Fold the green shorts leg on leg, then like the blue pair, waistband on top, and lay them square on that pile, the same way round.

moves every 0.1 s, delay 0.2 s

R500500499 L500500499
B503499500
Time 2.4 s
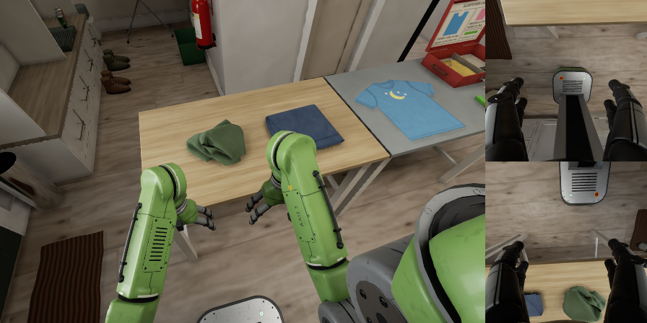C554 R523650319500600500403500476126t518426647i518574647m482574647r482426647e546615251 L458667312500600500597500525126t518574647i518426647m482426647r482574647e449620237

B511496500
B521492500
B531488500
B540485500
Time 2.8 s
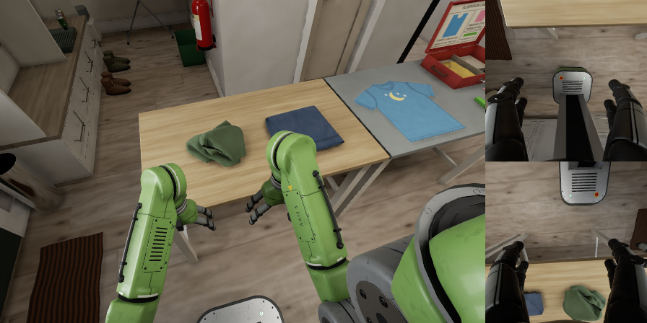C553 R523650320500600500403500476126t518426647i518574647m482574647r482426647e546615252 L459666313500600500597500525126t518574647i518426647m482426647r482574647e449620238

L501501506 B548482500
B553480500
B555480501
B555480501
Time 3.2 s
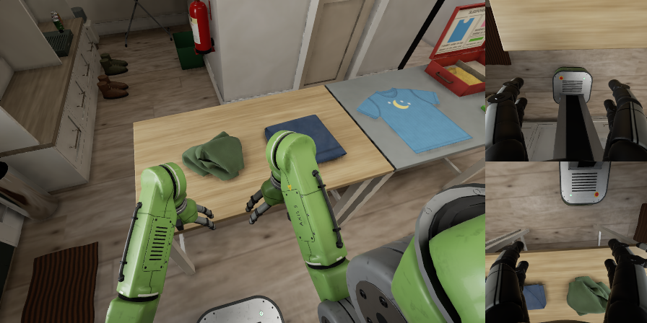C554 R523650320500600500403500476126t518426647i518574647m482574647r482426647e546615249 L458667312500600500597500525126t518574647i518426647m482426647r482574647e449620235

B554480500
B550481500
B544483500
B536486500
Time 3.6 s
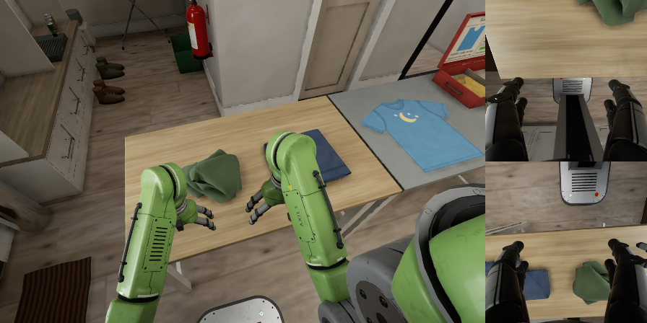C554 R523651319500600500403500476126t518426647i518574647m482574647r482426647e546615248 L458667311500600500597500525126t518574647i518426647m482426647r482574647e449620233

B528490500
B518494500
hold
hold
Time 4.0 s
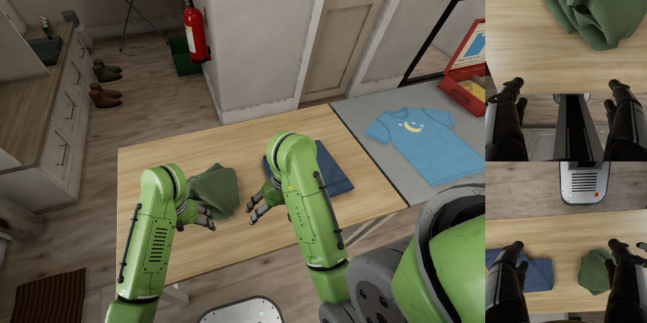C554 R523651318500600499403500476126t518426647i518574647m482574647r482426647e545615248 L458667310500600499597500525126t518574647i518426647m482426647r482574647e449620233

hold
hold
hold
hold
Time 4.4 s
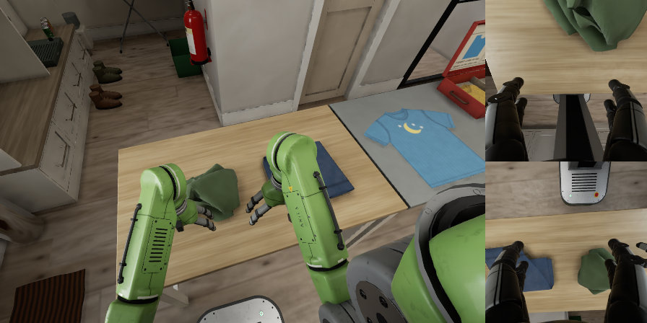C554 R523650319500600500403500476126t518426647i518574647m482574647r482426647e546615252 L459666312500600500597500525126t518574647i518426647m482426647r482574647e449620237

hold
hold
hold
hold
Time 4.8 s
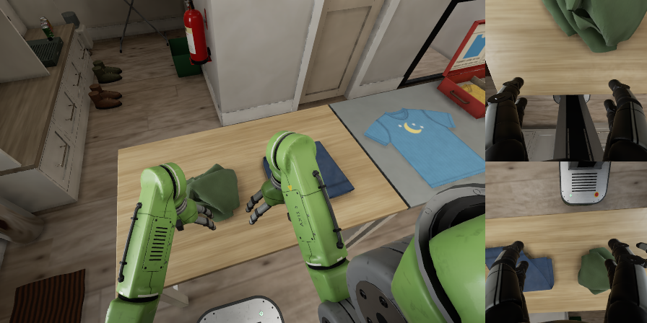C554 R523651319500600500403500476126t518426647i518574647m482574647r482426647e546615250 L458667311500600500597500525126t518574647i518426647m482426647r482574647e449620236

L499500498500497500500
L498500500500494500500
L497501500500492500500
L496501500500489500500
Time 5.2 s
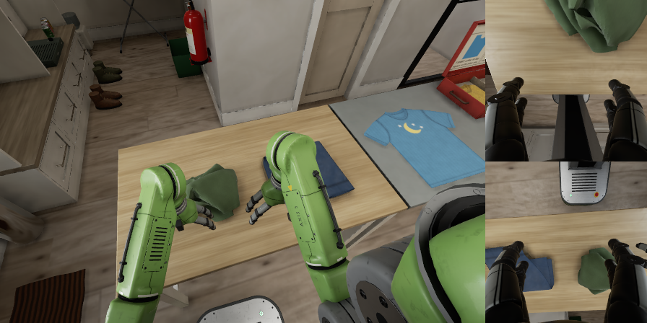C554 R523650319500600500403500476126t518426647i518574647m482574647r482426647e546615252 L458667312500600500596500528126t518574647i518426647m482426647r482574647e449620237

L495502500500486500500
L495502499500485500500
L495501499500485500500
L495501499500485500500
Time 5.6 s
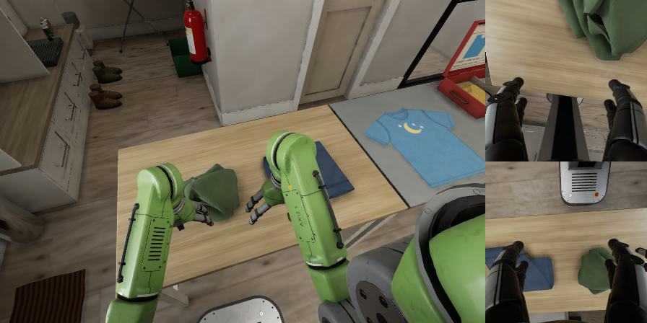C554 R523650319500600500403500476126t518426647i518574647m482574647r482426647e546615251 L456668312500600500589500545126t518574647i518426647m482426647r482574647e449621237

L495502499501485500500
L495502499500485500500
L495502500500485501500
L495502500500485501500
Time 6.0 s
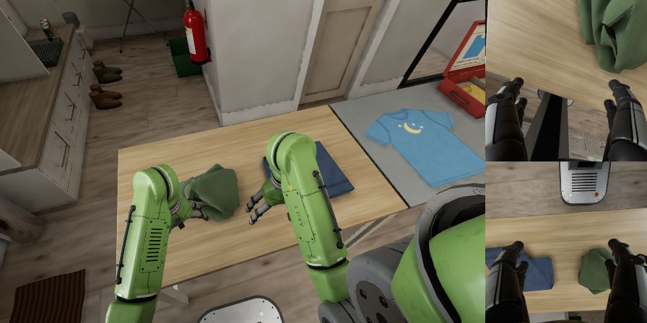C554 R523650319500600500403500476126t518426647i518574647m482574647r482426647e546615251 L454669312501600500577500564126t518574647i518426647m482426647r482574647e449623237

L495502499500485500500
L495501499500485500500
L495502499500484500500
L494502500500485500500
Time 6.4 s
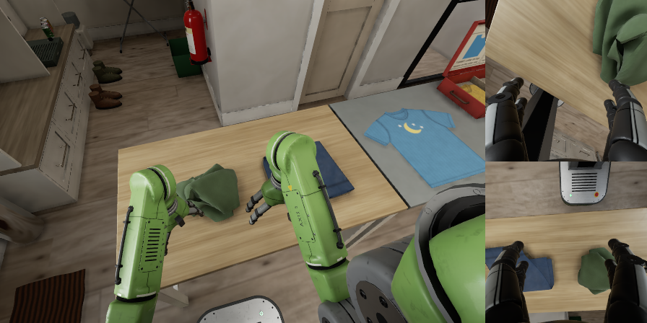C554 R523650319500600500403500476126t518426647i518574647m482574647r482426647e546615251 L452669312500600500560500580126t518574647i518426647m482426647r482574647e449624237

L494501500500485500500
L495502499500485500500
L495502499500485500500
L495502499500485500500
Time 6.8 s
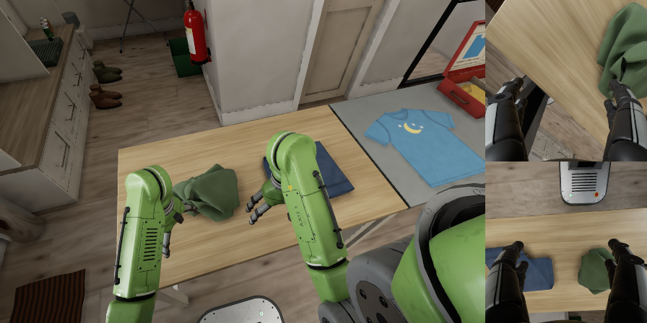C554 R523650319500600500403500476126t518426647i518574647m482574647r482426647e546615251 L449670312500600500540500592126t518574647i518426647m482426647r482574647e449626238

L495501500500484500500
L495502499500484500500
L495502499500485500500
L495501499500485501500
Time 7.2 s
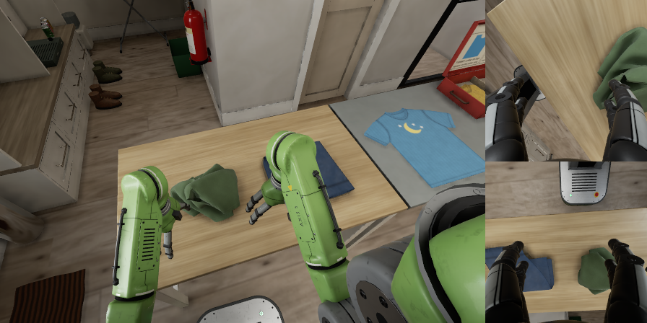C554 R523650319500600500403500476126t518426647i518574647m482574647r482426647e546615251 L447671312501600500517500599126t518574647i518426647m482426647r482574647e448627238

L495501500500485501500
L495502500501485500500
L495502499500485500500
L495501499500485500500
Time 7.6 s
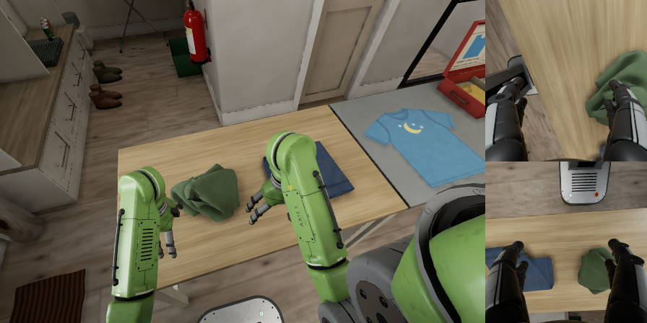C554 R523650319500600500403500476126t518426647i518574647m482574647r482426647e546615251 L445672312500600500494500600126t518574647i518426647m482426647r482574647e448629238

L495502499500485500500
L495502500500485500500
L495502499500485500500
L495501499500485500500
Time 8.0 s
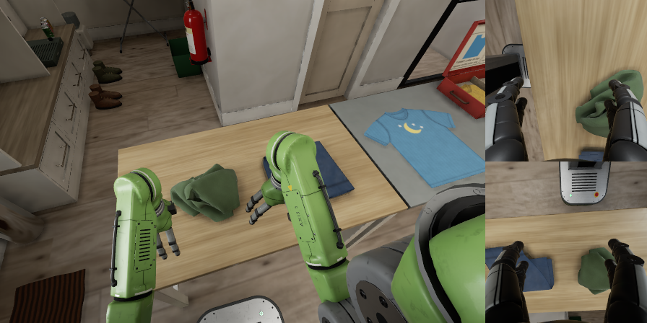C554 R523650319500600500403500476126t518426647i518574647m482574647r482426647e546615251 L443673312500600500471500596126t518574647i518426647m482426647r482574647e448630238

L495502499500485500500
L495502500500485500500
L495502499500485500500
L495501499500484500500
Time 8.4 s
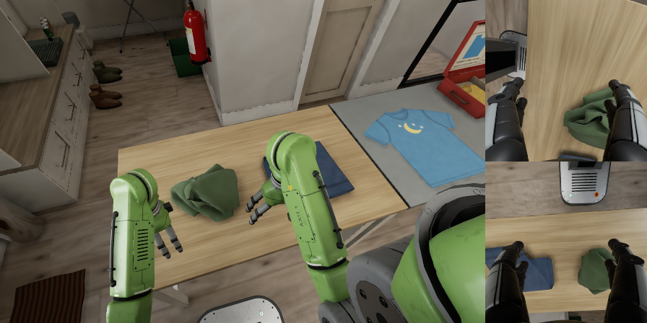C554 R523650319500600500403500476126t518426647i518574647m482574647r482426647e546615251 L440674312500600500450500587126t518574647i518426647m482426647r482574647e448632239

L495501499500485501500
L495502500500485501500
L495502500500486500500
L496501499501488500500
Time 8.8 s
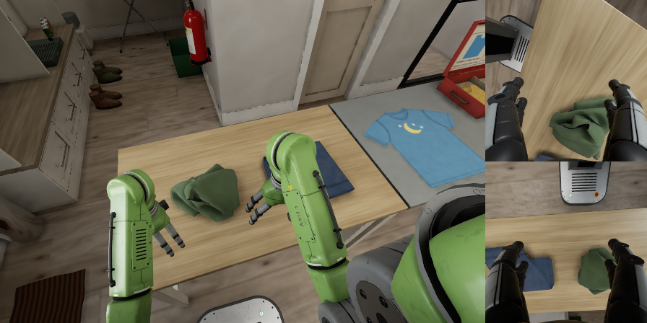C554 R523650319500600500403500476126t518426647i518574647m482574647r482426647e546615251 L438675312500600500431500572126t518574647i518426647m482426647r482574647e448633239

L497501499501491500500
L498501499500493500500
hold
hold
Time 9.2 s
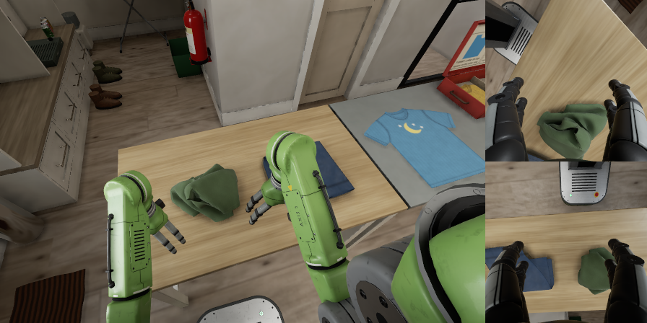C554 R523650319500600500403500476126t518426647i518574647m482574647r482426647e546615251 L436676313500600501420500560126t518574647i518426647m482426647r482574647e447635239

hold
hold
hold
L500499498
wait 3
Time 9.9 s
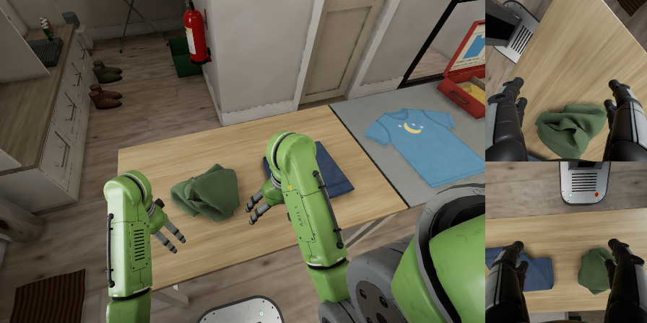C554 R523650319500600500403500476126t518426647i518574647m482574647r482426647e546615251 L436676312500600500419500558126t518574647i518426647m482426647r482574647e447635239

R495503506t500505500i500495500m500495500r500505500
R490506513t500511500i500489500m500489500r500511500
R484511521t500511500i500489500m500489500r500511500
R480516527t500509499i500489499m500489499r500511499
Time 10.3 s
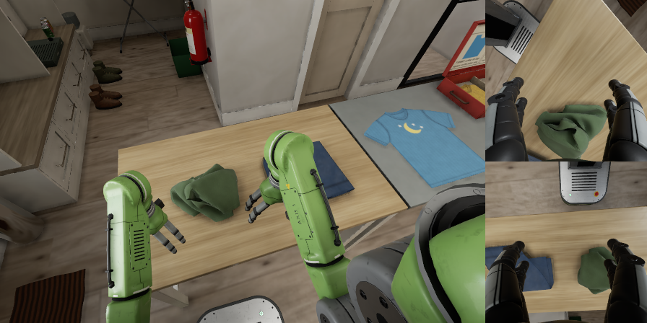C554 R521651321500600500403500476125t518429647i518570647m482570647r482430647e545616253 L436676312500600500419500558126t518574647i518426647m482426647r482574647e447635239

R477520530t500507500i500489500m500489500r500511500e488510529
R476522530t500505500i500489500m500489500r500511500e488504527
R477524528t500506500i500488500m500488500r500512500e488505525
R478525526t500507500i500489500m500489500r500511500
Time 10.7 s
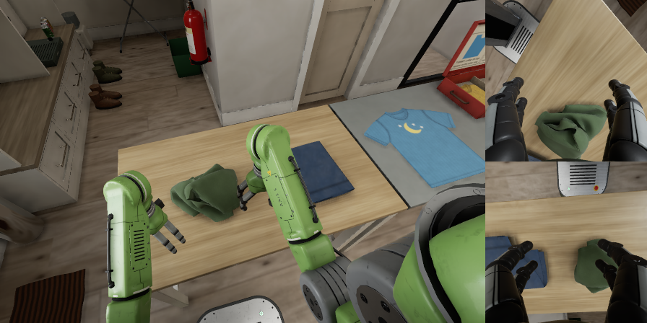C554 R513659333501600499403501475098t518442647i518555647m482555647r482445647e541620264 L436676312500600500419500558126t518574647i518426647m482426647r482574647e448635239

R479527525t500508500i500489500m500489500r500511500
R481529524t500508500i500488500m500488500r500512500
R482531522t500509500i500489500m500489500r500511500
R484530519t500509500i500495500m500495500r500505500
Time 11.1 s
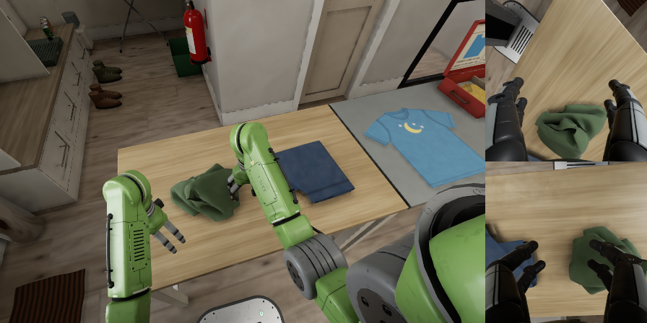C554 R503670345501600499403501476075t518451647i518542647m482542647r482458647e535622276 L436675312500600500419500558126t518574647i518426647m482426647r482574647e448634239

R488525513t500509500i500496500m500496500r500504500
R492518508t500502500i500498500m500498500r500502500 L501499499
R496510503t500509499i500484497m500484497r500516497
Rt500502500i500499500m500499500r500501500
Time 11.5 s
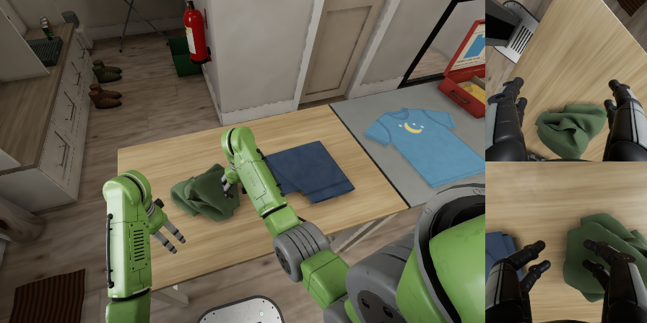C554 R497682352501600499403501475056t518462647i518534647m482534647r482466647e531626284 L436675312500600500419500558126t518574647i518426647m482426647r482574647e448634238

Rt500502500i500501500m500501500r500499500
Rt500501500i500507501m500507501r500493501
hold
hold
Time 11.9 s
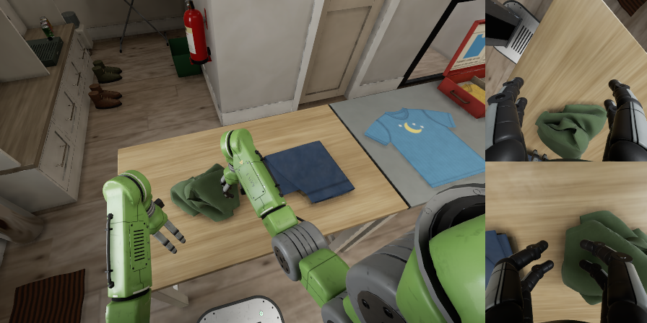C554 R496684353500600500403500475049t518465647i518530646m482530646r482470646e530627284 L436675312500600500419500558126t518574647i518426647m482426647r482574647e448634239

R501506500
R501512500
R501517500
R500521500
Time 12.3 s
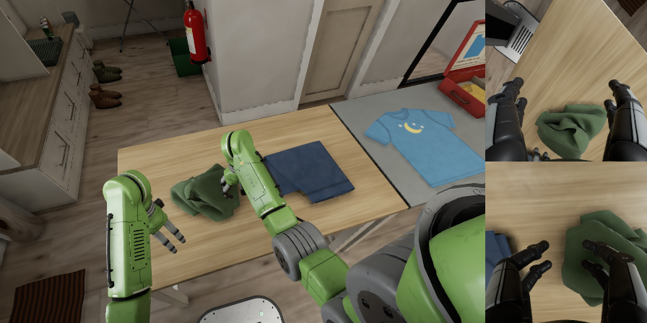C554 R496686353500600500403500476050t518467646i518533647m482533647r482467647e530628284 L436675312500600500419500558126t518574647i518426647m482426647r482574647e448634239

R500523500
R500521501
R501519501
R501514500501500501500
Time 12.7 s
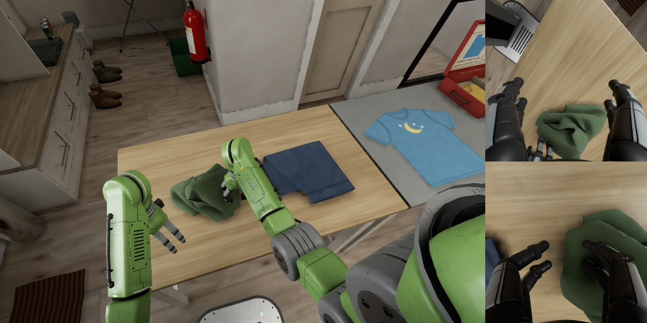C554 R496695354500600499403500475050t518467646i518533647m482533647r482467647e530630285 L436675312500600500419500558126t518574647i518426647m482426647r482574647e448634239

R501508499
hold
hold
Rm500501500
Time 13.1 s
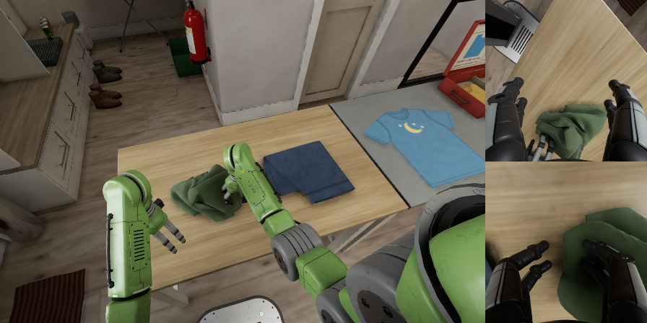C554 R496700355499600500403500475050t518467646i518533647m482532646r482467647e530632285 L436675312500600500419500558126t518574647i518426647m482426647r482574647e448634239

hold
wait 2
R501502499m500501501
R501504499
R500505499m500502501
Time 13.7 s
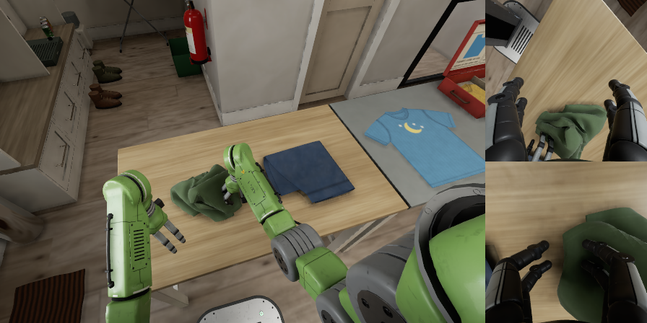C554 R496700355499600500403499475050t518467646i518533647m482533646r482467647e530632285 L436675312500600500419500558126t518574647i518426647m482426647r482574647e448634239

R500505499
R500506499
R500499499500500500500
R501498499
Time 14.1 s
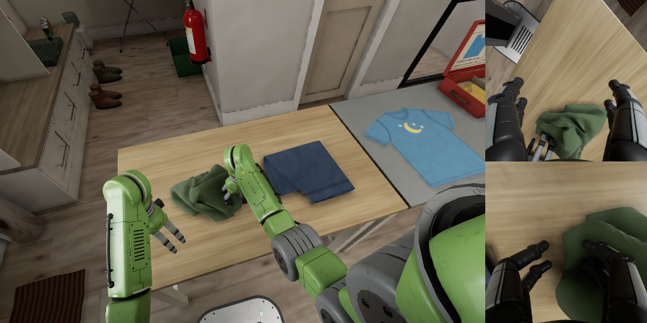C554 R496702355499600501403499475050t518467646i518533647m482532646r482467647e530632285 L436675312500600500419500558126t518574647i518426647m482426647r482574647e448634239

hold
hold
hold
Rm500503501
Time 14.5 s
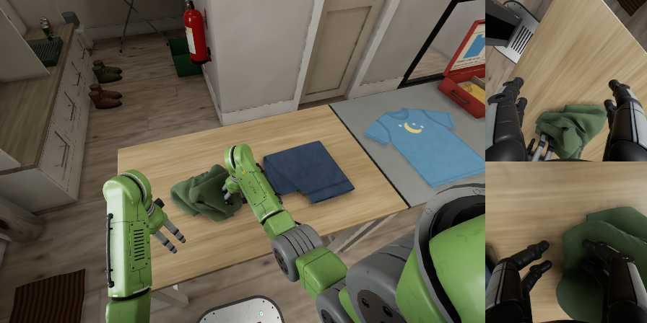C554 R496701355499600501403499476050t518467646i518533647m482533646r482467647e530632285 L436675312500600500419500558126t518574647i518426647m482426647r482574647e448634239

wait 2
R500501499
R500501499500500499500
R500502498t500502500i500498500m500499500r500502500
Rt500503500i500496500m500496500r500504500
Rt500511498i500483496m500483496r500516496
R501501499t500501500i500499500m500499500r500501500
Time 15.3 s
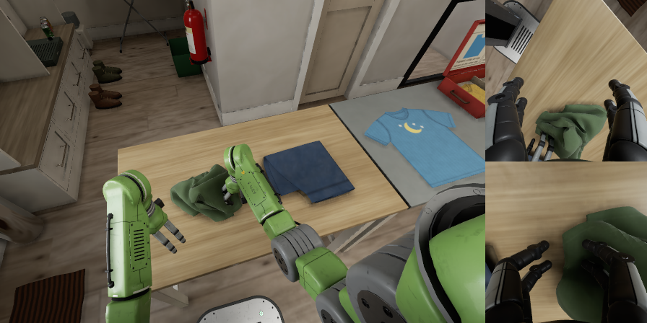C554 R496701355499600501403499476049t518467646i518532647m482533647r482468647e530632285 L436675312500600500419500558126t518574647i518426647m482426647r482574647e448634239

Rt500508499i500489498m500489498r500511498
R500500500t500499501i500504502m500504502r500496502
R500501499i500500501m500502502r500499501
Rt500499501i500501501m500502502r500499501
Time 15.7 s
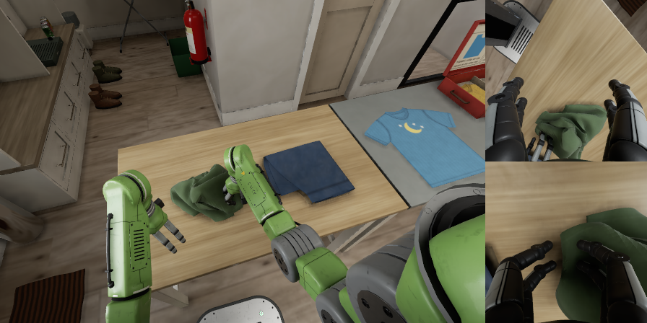C554 R496702355499600501403500476035t518473646i518524645m482524645r482476645e530632285 L436675312500600500419500558126t518574647i518426647m482426647r482574647e448634239

R500501499t500506499i500492498m500493499r500509498
Rt500501500i500499500m500501500r500501500
Rt500507499i500491498m500491498r500509498
Rt500500501i500501501m500501501r500499501
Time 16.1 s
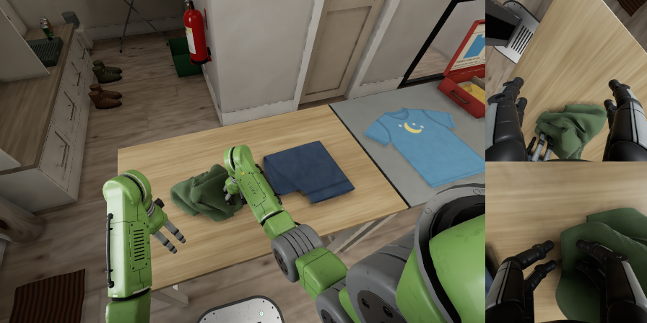C554 R496702355499600501403500476031t518475646i518522646m482522646r482478646e530632285 L436675312500600500419500558126t518574647i518426647m482426647r482574647e448634239

R501501500t500504499i500495499m500496499r500505499
Rt500500501i500503502m500503502r500497502
R501501499t500501500i500500501m500501501r500500501
R500501499t500501500i500498500m500499501r500502500
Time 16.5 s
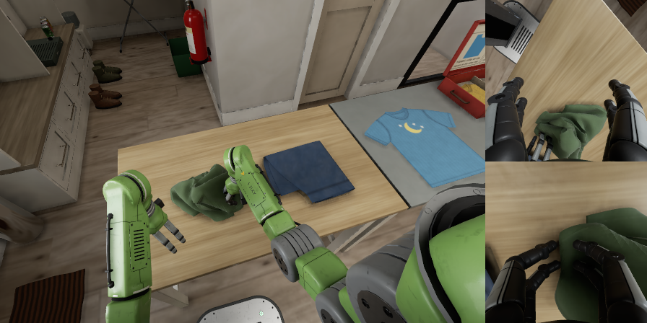C554 R496702355500600501403500476023t518479646i518518646m482518645r482482646e530633285 L436675312500600500419500558126t518574647i518426647m482426647r482574647e448634239

Rt500509497i500486495m500488496r500514495
Rt500501500i500498500m500500501r500502500
R501501500t500507498i500490497m500491497r500509497
R501501500t500515494i500479490m500479491r500521490
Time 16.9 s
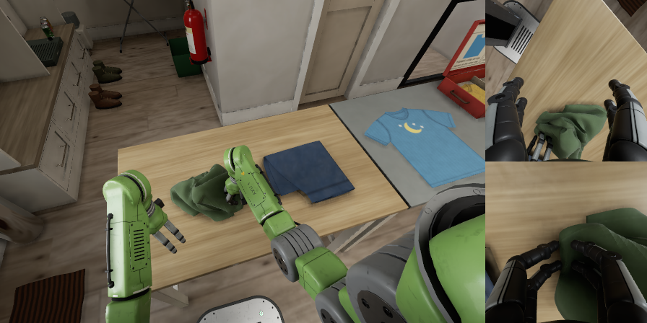C554 R496703355499600501403500476011t518484645i518512644m482513644r482488644e530633285 L436675312500600500419500558126t518574647i518426647m482426647r482574647e448634239

Rt500526487i500466479m500466480r500534479
R500501499t500518491i500476485m500474485r500526484
Rt500513494i500482491m500480490r500521490
Rt500509497i500488495m500486495r500515494
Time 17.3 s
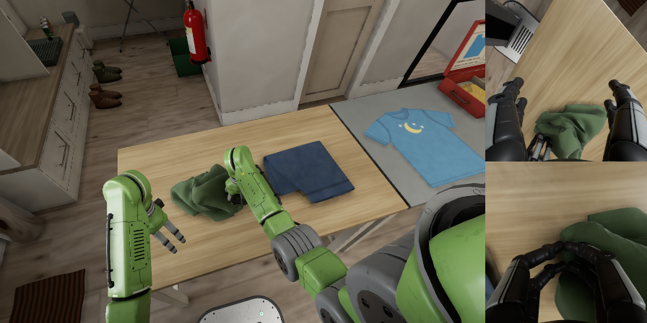C554 R496703355499600501403500476000t518491643i518504642m482508643r482493643e530633285 L436675312500600500419500558126t518574647i518426647m482426647r482574647e448634239

R500501499t500504499i500494498m500491497r500510497
R500502499t500503499i500497499m500494498r500506498
Rt500501500i500499500m500497499r500504499
R501501499t500501500i500501501m500499500r500502500
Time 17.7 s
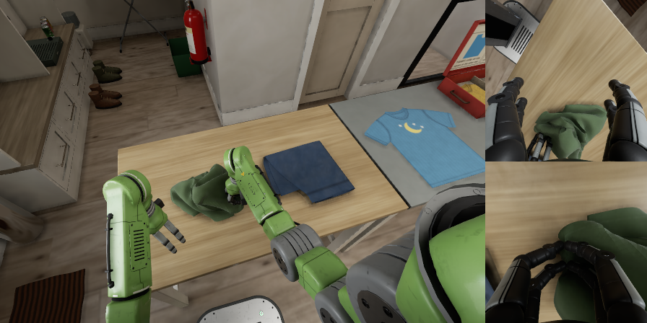C554 R496704355500600501403500476000t518490645i518504643m482508644r482493644e530633285 L436675312500600500419500558126t518574647i518426647m482426647r482574647e448634239

Ri500500501m500498500r500503500
Rt500505498i500495498m500493498r500508497
R500502499t500508496i500490495m500488495r500513494
Rt500518491i500476486m500474486r500527485
Rt500528482i500464472m500461471r500539470
Rt500529480i500462469m500459468r500541467
Rt500530480i500462469r500541467
Rm500461470r500537471
